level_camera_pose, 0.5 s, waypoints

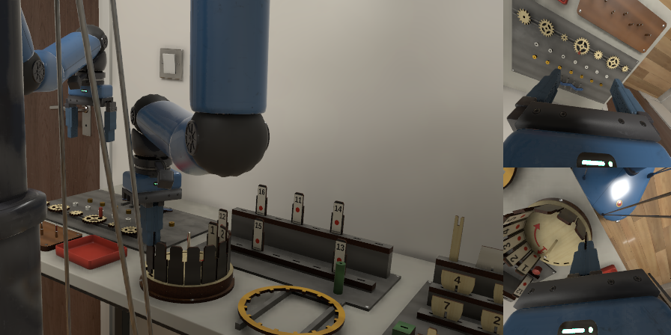R -164 350 932, -1 100 0, -82 0 -57, 3. L -379 231 1298, 0 100 0, -95 0 31, 94. Base. Camera 455, 1 22 98, 100 -6 0
R459587483499600500418500443003 L405558575500600500405500531094 B500500500

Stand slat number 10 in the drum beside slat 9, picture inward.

R459588483499600500418500443000
